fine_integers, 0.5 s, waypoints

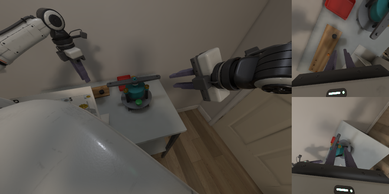R 454 127 1118, 34 70 -62, -13 -62 -77, 30. L 300 570 1031, 0 -1 -100, -1 -100 1, 28. Base. Head 35 48. Camera 134 46 1362, 55 38 -74, 57 -82 0
45440,12701,111806,-22422,3313,-3297,3032,29953,56976,103063,31329,-181,70,2819,0,0,0,6101,8378

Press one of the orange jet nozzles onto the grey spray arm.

47000,17451,106806,-17717,4320,-4391,3032,24797,64353,96063,31230,3413,111,2819,2,-2,2,5965,8269
